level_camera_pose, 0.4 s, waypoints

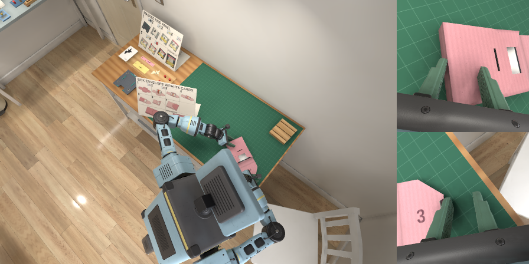R 266 1562 354, 54 80 25, 42 -1 -91, 29. L 134 1545 595, 70 70 -12, 8 -24 -97, 45. Base. Camera 2399, -6 91 40, 100 6 0
R566891338554580525542499409029 L534886399570570488508476403045 B500500500

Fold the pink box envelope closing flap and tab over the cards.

R566886340554580525542500409030 L533889399568572488508477403044
